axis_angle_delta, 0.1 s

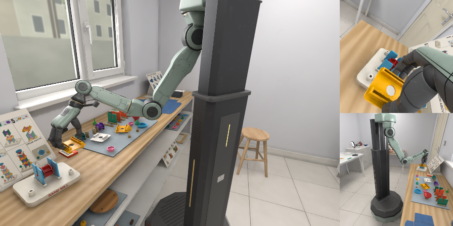R 260 572 152, 0 -1 -100, -38 93 -1, 69, tips 19 8 149, 31 95 150, 8 98 150, -13 51 68. Base. Camera -619 633 595, 76 -55 -35, -57 -82 4

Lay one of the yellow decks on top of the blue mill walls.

position: -2.3 4.7 0.7; rotation: 0.70 -0.02 -0.71 0.6; gripper: 5.5; thumb: 0.1 1.2 0.0; index: 0.0 -0.7 -0.1; middle: 0.0 -0.6 -0.1; ring: 0.0 0.0 0.0
base: 0.0 0.0 0.0
